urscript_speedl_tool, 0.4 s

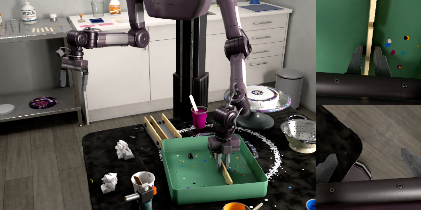R -384 584 1512, -13 97 -22, -86 0 52, 110. L 227 792 1179, 0 100 0, 99 0 11, 18. Base. Camera 819, -1 41 91, 100 2 0

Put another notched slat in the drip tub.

speedl(in_tool([0.000, 0.000, 0.000, 0.00, 0.00, 0.00]), a=5) # right
rq_move(0) # right
speedl(in_tool([0.002, -0.003, -0.055, 0.00, 0.00, 0.00]), a=5) # left
rq_move(213) # left
set_base([0.000, 0.000, 0.000])
